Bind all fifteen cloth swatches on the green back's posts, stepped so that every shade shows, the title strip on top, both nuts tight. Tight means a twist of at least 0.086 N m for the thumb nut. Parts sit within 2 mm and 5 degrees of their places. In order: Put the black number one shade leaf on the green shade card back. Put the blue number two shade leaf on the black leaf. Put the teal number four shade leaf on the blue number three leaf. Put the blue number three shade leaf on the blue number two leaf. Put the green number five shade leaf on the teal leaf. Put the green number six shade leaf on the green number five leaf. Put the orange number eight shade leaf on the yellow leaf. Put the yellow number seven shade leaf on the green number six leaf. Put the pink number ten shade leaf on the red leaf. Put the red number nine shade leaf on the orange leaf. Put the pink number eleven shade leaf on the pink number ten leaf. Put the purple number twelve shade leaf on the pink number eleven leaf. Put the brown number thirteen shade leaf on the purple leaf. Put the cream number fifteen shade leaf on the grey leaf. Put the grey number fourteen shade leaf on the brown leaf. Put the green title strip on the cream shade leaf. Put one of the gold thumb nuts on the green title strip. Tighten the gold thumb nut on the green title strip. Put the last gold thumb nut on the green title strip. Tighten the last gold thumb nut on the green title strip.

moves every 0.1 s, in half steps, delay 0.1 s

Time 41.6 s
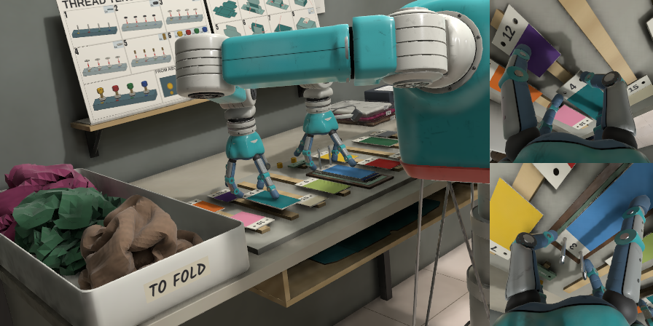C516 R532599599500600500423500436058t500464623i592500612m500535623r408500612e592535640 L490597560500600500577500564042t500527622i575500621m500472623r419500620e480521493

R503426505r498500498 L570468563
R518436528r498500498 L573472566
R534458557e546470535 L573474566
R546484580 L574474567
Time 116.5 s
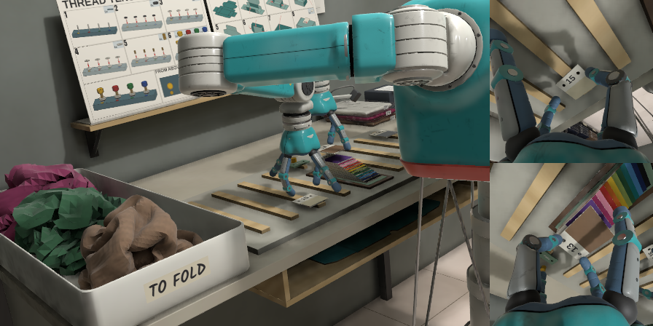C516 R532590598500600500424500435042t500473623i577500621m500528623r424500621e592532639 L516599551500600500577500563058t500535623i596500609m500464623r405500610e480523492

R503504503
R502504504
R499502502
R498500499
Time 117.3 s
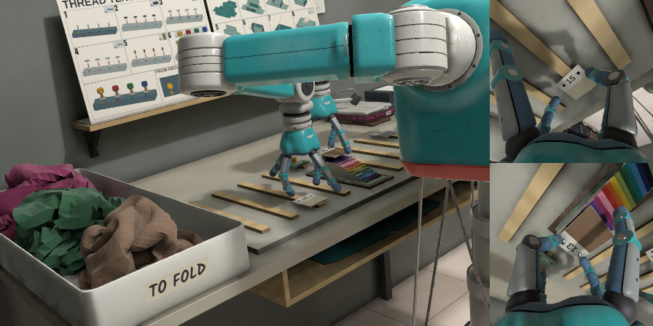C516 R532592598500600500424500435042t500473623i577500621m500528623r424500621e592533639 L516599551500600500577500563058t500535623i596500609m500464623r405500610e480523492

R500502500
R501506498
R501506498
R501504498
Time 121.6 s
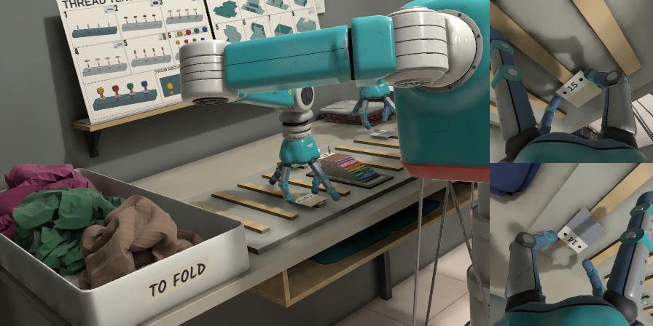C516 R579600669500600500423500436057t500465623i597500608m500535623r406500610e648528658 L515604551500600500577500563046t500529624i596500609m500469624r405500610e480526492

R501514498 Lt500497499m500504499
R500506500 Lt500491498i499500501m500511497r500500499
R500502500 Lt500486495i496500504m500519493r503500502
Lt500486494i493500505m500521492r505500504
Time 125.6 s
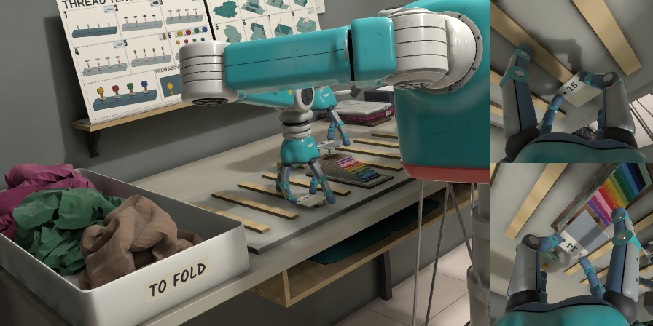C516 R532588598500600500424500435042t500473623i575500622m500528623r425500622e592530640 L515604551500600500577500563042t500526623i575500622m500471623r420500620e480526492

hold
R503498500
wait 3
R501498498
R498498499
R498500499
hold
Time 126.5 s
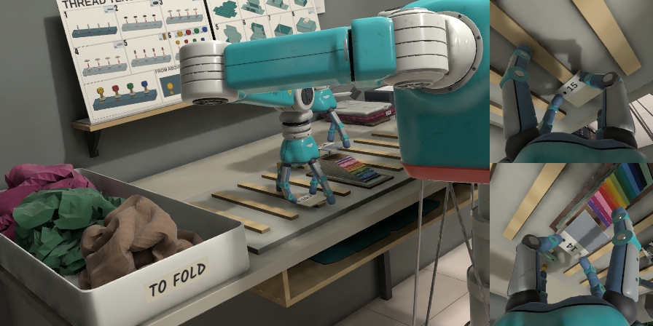C516 R532588598500600500424500435042t500473623i575500622m500528623r425500622e592530640 L515604551500600500577500563042t500526623i575500622m500471623r420500620e480526492

R501504498
R501506498
R500506497
R500504497
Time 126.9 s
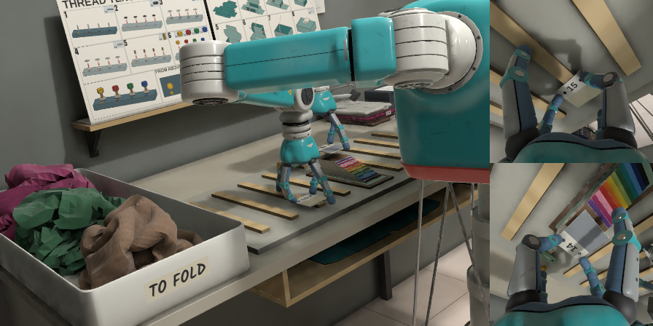C516 R532590598500600500424500435042t500473623i575500622m500528623r425500622e592531640 L515604551500600500577500563042t500526623i575500622m500471623r420500620e480526492

R501504498
R503504503
R500502503
R497500500
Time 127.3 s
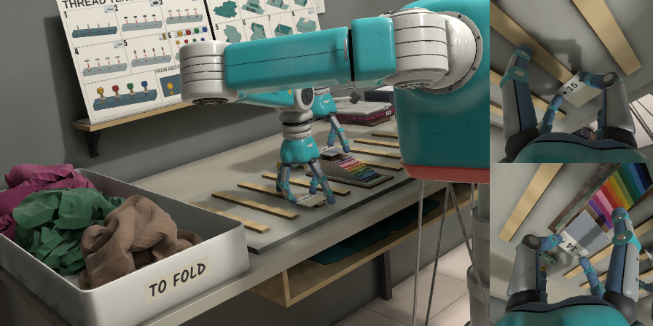C516 R532591598500600500424500435042t500473623i575500622m500527623r425500622e592532640 L515604551500600500577500563042t500526623i575500622m500471623r420500620e480526492

R500502497
R505502497
R504502498
R500500500
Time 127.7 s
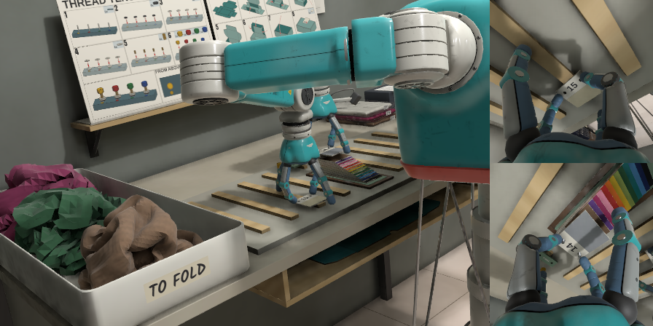C516 R532592598500600500424500435042t500473623i575500622m500527623r425500622e592532640 L515604551500600500577500563042t500526623i575500622m500471623r420500620e480526492

R498504499
R498506499
R501506498
R501506498
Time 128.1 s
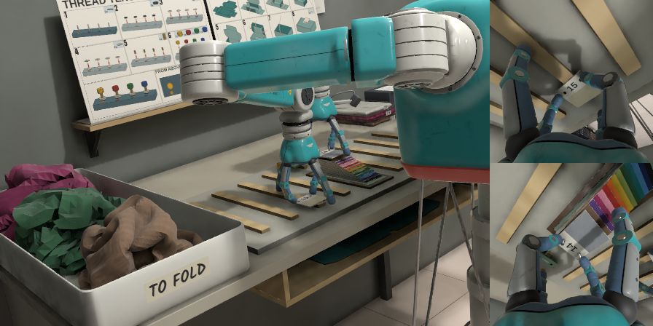C516 R532593598500600500424500435042t500473623i575500622m500527623r425500622e592533639 L515604551500600500577500563042t500526623i575500622m500471623r420500620e480526492

hold
hold
hold
Rt500508498m500487496
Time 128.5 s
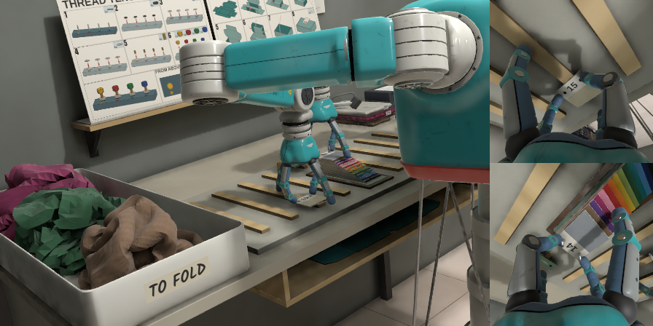C516 R532594598500600500424500435042t500472623i575500622m500527623r425500622e592534639 L515604551500600500577500563042t500526623i575500622m500471623r420500620e480526492

Rt500490504i499500500m500506503r501500500
Rt500469504i498500501m500526504r502500501
Rt500462502i498500501m500541502
R502500501t500466497i498500501m500537498
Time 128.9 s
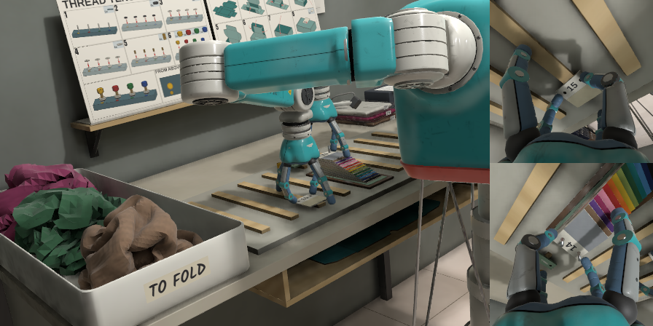C516 R532594598500600500424500435086t500447628i574500623m500547628r426500623e592534639 L515604551500600500577500563042t500526623i575500622m500471623r420500620e480526492

Rt500482496m500525496
Rt500490496m500513496r501500500
Rt500494498
hold
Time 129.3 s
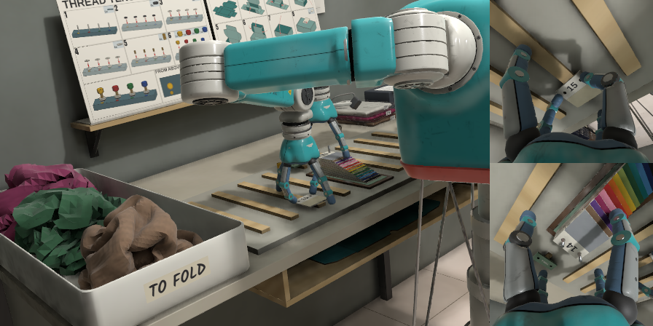C516 R532594598500600500424500435126t500428623i573500623m500572624r428500623e592534639 L515604551500600500577500563042t500526623i575500622m500471623r420500620e480526492

R501496498t500503500i496500500m500498500r503500500
R501490498t500513500i488500500m500488500r511500500
R501480498m500488500r512500500 L501500498
R501470498t500510499i489500499m500489499r511500499 L502486501
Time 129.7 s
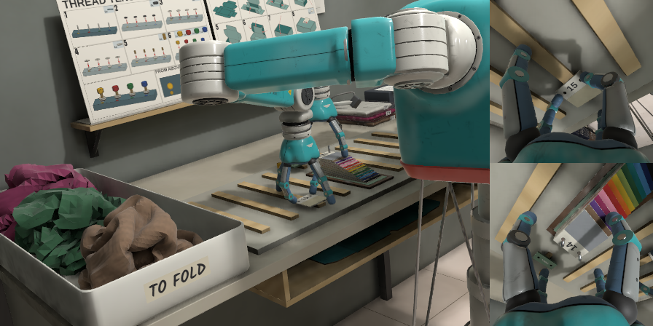C516 R532593598500600500424500435117t500435624i565500624m500565624r434500624e592533639 L515604551500600500577500563042t500526623i575500622m500471623r420500620e480526492

R502464501t500507500i489500500m500490500r510500500 L503466505
R514464524t500506500i489500500m500489500r511500500 L511450527
R529466553t500505500i488500500m500488500r512500500 L521446553e518470551
R538482576t500505500i489500500m500489500r511500500 L530450574
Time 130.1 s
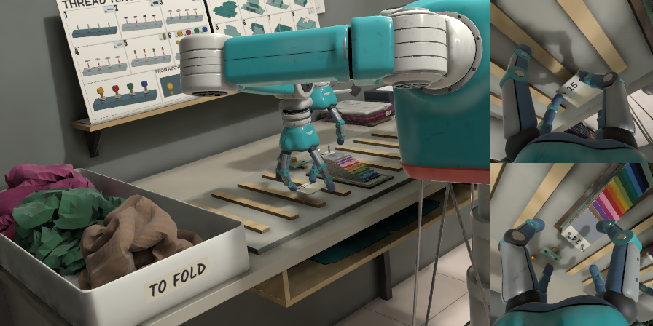C516 R535585604500600500424500435092t500445623i551500623m500551623r449500623e596529643 L517595557500600500577500564042t500526623i575500622m500471623r420500620e481521497

R541502586t500507500i488500500m500489500r512500500 L533458585
R544514588t500508500i488500500m500488500r512500500 L534466588
R545518590t500509500i495500500m500495500r505500500e568500533 L534468591
R545520590t500509500i495500500m500495500r505500500e565496528 L537476593
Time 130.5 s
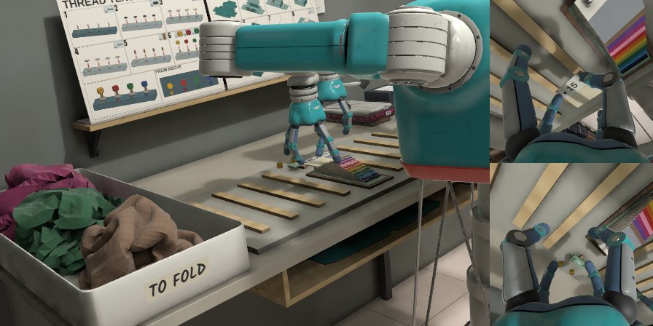C516 R543587621500600500424500435074t500452623i539500623m500540623r461500623e607529650 L523588574500600500577500564042t500526623i575500622m500471623r420500620e487519510

R544520588t500511500i497500500m500497500r503500500 L536484592
R540518583t500502500i494500499m500494499r506500499 L532492586
R537516578t500502500i498500500m500498500r502500500 L530496580
R530512558t500502499i497500499m500497499r503500499 L521508553
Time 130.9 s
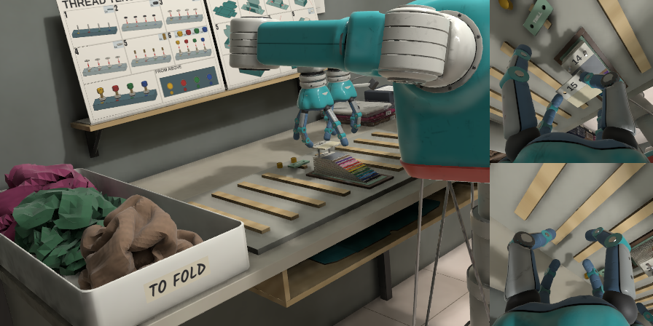C516 R552592642500600500424500435061t500460623i534500623m500535623r465500623e623529656 L531586596500600500577500564042t500526623i575500622m500471623r420500620e503520530

R519506537t500509499i490500498m500490498r510500498 L509520523
R508500515t500501500i499500500m500499500r501500500 L502516504
Rt500501501i503500501m500503501r497500501 L500504500
R503498500i506500501
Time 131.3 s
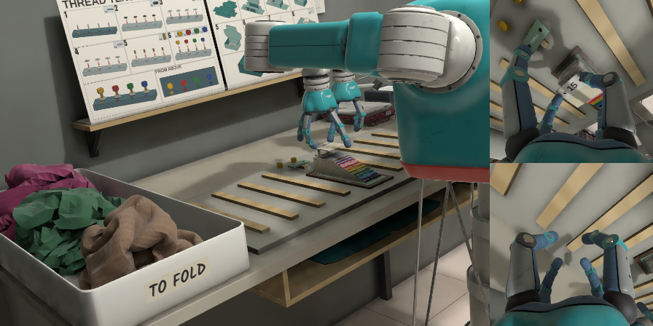C516 R555594647500600500424500435054t500464623i531500623m500532623r468500623e627529656 L533589599500600500577500564042t500526623i575500622m500471623r420500620e506523533

hold
Rm500501500
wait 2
L501500498
L501502498500502500500
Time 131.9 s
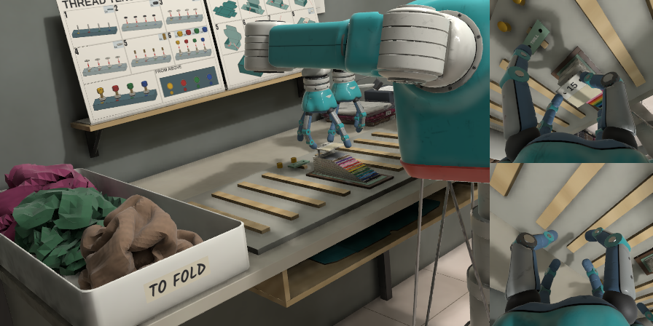C516 R555594647500600500424500435057t500465624i535500623m500535623r465500623e627529656 L533589599500600500577500564042t500526623i575500622m500471623r420500620e506523533

L501504498
L501504498
L500504497
L501504496
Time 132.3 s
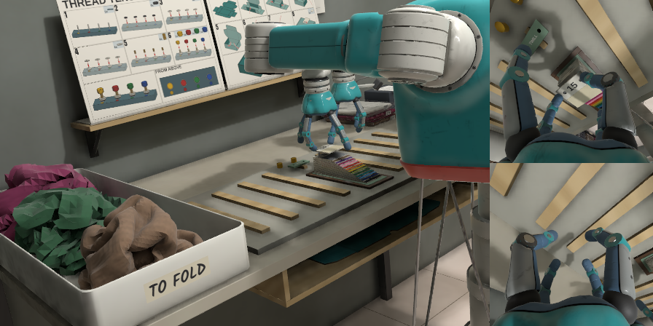C516 R555594647500600500424500435057t500465624i535500623m500535623r465500623e627529656 L532591599500600500578500563042t500526623i575500622m500471623r420500620e506524532

L501504498
L503504503
L502504504
L499502502
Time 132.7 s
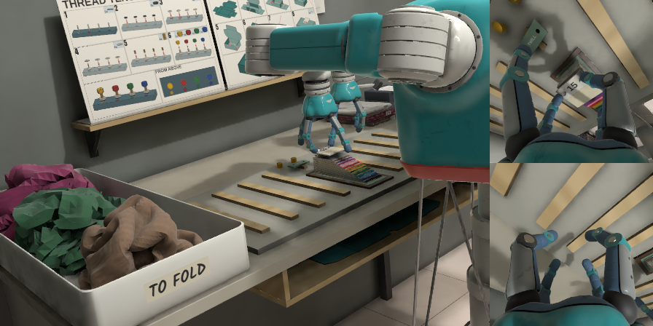C516 R555594647500600500424500435057t500465624i535500623m500535623r465500623e627529656 L533592599500600500578500563042t500526623i575500622m500471623r420500620e507524533

L500500497
L504500495
hold
L501500498
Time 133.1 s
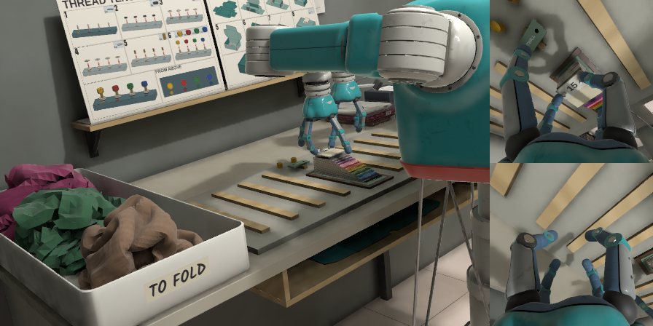C516 R555594647500600500424500435057t500465624i535500623m500535623r465500623e627529656 L533593599500600500578500563042t500526623i575500622m500471623r420500620e507525533

L501502498
L501504498
L501502498
L501502498
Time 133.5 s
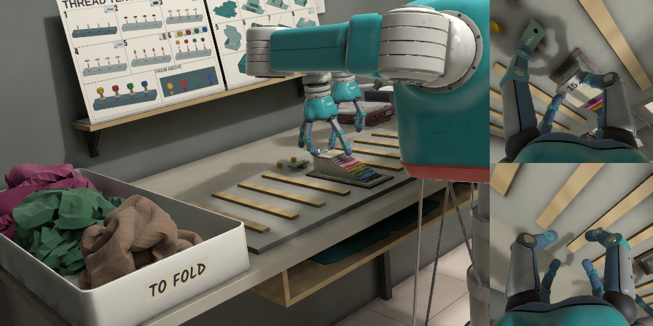C516 R555594647500600500424500435057t500465624i535500623m500535623r465500623e627529656 L533594599500600500578500563042t500526623i575500622m500471623r420500620e507525533

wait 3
Lr501500500
Lt500490496i504500498m500516494r498500499
Lt500499499i511500494m500505498r490500494
Lt500507500i516500491m500496499r489500493
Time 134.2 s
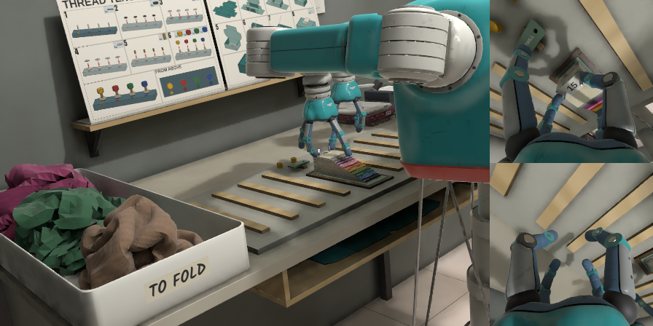C516 R555594647500600500424500435057t500465624i535500623m500535623r465500623e627529656 L533594599500600500578500563042t500526623i576500621m500471623r420500620e507526533

Lt500509500m500493500r490500493
L500498500t500509501i510500493m500491501r492500494
L500498500t500504501i508500494m500495501r492500494
hold
